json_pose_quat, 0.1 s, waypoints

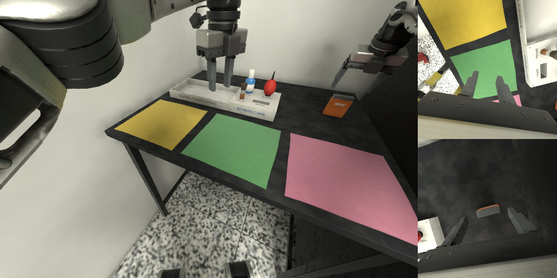R 573 -543 922, 26 -17 -95, -54 -84 0, 88. L 516 -72 967, 0 0 -100, 47 -88 0, 40. Base. Head -5 42. Camera 123 -7 1122, 74 -7 -67, -9 -100 0
{"right": {"position": [0.573, -0.543, 0.922], "rotation": [0.043, 0.948, -0.278, 0.151], "gripper": 0.088}, "left": {"position": [0.516, -0.072, 0.967], "rotation": [0.001, 0.971, 0.241, 0.001], "gripper": 0.040}, "base": [0.000, 0.000, 0.000], "head": [-0.088, 0.735]}

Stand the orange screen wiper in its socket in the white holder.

{"right": {"position": [0.574, -0.544, 0.919], "rotation": [0.040, 0.947, -0.281, 0.148]}, "left": {"position": [0.516, -0.073, 0.967], "rotation": [0.000, 0.969, 0.246, 0.001]}}
